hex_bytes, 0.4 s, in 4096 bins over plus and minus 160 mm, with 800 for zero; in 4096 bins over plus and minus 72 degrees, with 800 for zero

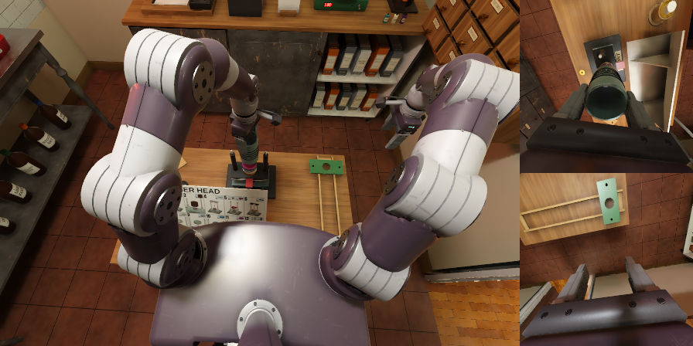R 429 621 453, 0 100 0, 6 0 100, 67. L -40 617 430, 1 100 0, -43 0 -90, 66. Base. Head 3 63. Camera 934, 0 89 45, 100 0 0

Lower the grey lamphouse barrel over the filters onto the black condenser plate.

8008008008008008004A38017FE872800800800677800800800800800
